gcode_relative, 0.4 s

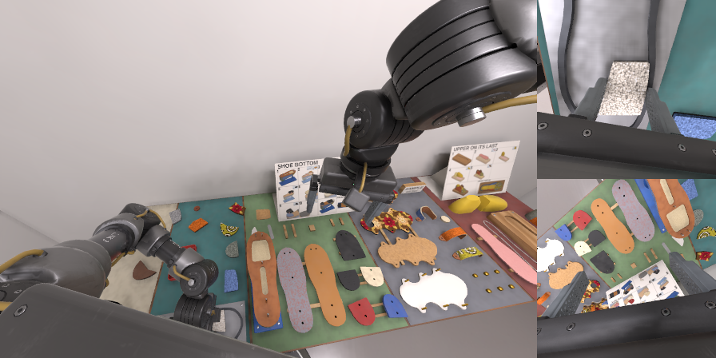R 378 -80 1286, 0 0 -100, 0 100 0, 110. L 179 228 824, 0 0 -100, 96 26 0, 53. Base. Camera 129 18 1603, 69 15 -71, 22 -98 0

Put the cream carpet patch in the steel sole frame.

T2 G91 G1 X0.1 Y0.5 Z-0.7 A0.0 B0.0 C0.0 S68.3
